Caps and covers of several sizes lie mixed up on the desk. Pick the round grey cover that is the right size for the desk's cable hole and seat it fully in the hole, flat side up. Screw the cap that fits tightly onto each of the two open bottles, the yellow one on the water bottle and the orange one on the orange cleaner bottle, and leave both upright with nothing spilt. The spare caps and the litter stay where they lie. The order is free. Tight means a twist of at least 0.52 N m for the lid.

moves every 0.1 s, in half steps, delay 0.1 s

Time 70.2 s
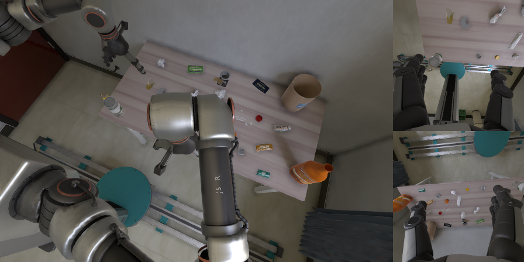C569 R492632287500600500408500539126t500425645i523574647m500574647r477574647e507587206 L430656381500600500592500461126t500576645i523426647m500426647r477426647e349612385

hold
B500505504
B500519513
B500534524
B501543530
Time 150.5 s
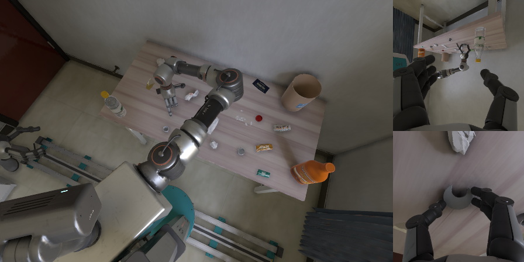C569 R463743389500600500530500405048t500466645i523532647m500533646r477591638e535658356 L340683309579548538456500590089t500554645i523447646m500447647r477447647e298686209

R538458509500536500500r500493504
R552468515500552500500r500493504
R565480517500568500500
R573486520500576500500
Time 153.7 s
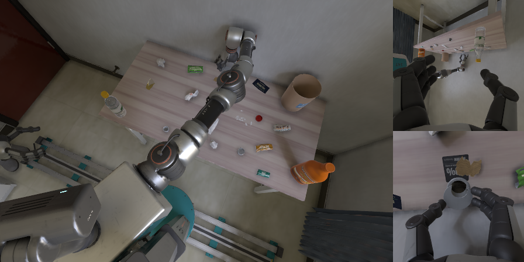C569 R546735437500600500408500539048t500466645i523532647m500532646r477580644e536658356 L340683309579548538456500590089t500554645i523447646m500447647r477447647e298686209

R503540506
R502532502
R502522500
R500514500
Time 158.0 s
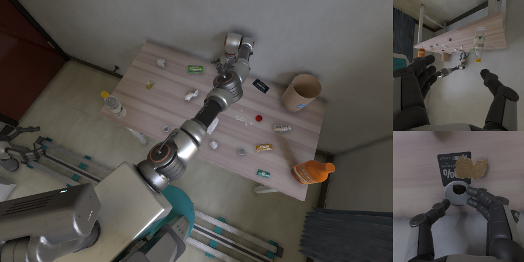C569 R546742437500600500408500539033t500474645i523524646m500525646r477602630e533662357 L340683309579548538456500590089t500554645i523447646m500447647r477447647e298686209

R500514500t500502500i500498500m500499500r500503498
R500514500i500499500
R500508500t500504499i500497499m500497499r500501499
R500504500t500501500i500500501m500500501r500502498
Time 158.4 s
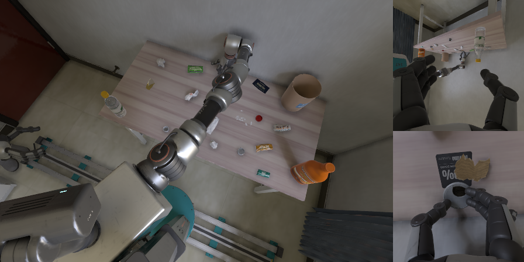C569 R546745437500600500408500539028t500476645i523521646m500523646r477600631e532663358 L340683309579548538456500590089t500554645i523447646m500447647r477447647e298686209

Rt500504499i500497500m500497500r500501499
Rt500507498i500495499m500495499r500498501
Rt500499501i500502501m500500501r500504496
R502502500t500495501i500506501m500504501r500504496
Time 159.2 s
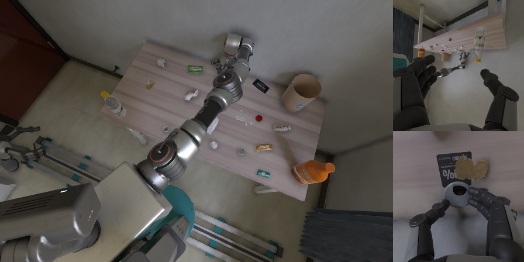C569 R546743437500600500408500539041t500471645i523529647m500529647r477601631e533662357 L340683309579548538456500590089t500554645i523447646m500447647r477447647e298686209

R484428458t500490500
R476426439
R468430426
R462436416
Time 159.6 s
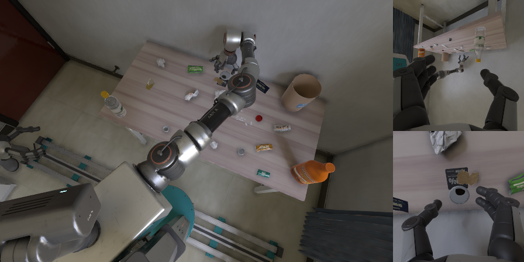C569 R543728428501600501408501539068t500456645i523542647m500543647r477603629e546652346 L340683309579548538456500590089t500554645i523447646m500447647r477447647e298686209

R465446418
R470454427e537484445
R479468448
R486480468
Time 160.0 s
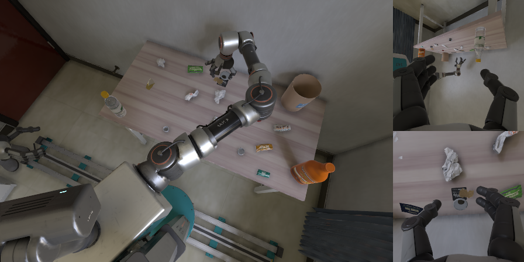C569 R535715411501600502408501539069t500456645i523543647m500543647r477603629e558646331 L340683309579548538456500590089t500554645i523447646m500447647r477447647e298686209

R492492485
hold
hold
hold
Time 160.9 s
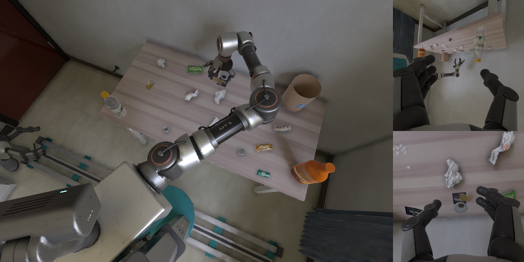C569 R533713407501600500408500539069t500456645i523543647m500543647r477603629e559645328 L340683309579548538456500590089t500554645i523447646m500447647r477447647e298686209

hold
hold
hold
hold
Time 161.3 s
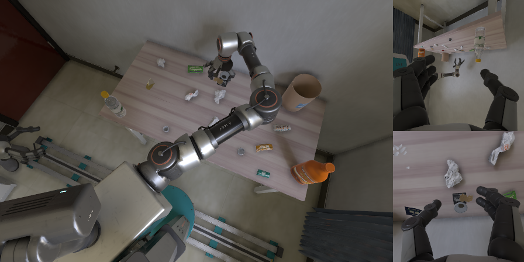C569 R533713407500600500408500539069t500456645i523543647m500543647r477603629e559645328 L340683309579548538456500590089t500554645i523447646m500447647r477447647e298686209

hold
hold
hold
hold
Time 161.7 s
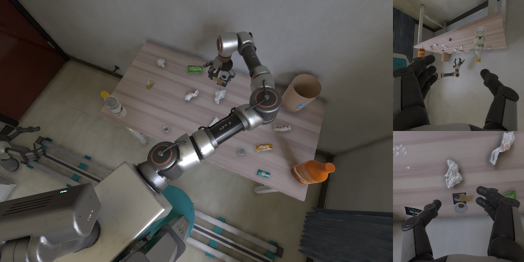C569 R533713407500600500408500539069t500456645i523543647m500543647r477603629e559645328 L340683309579548538456500590089t500554645i523447646m500447647r477447647e298686209

done
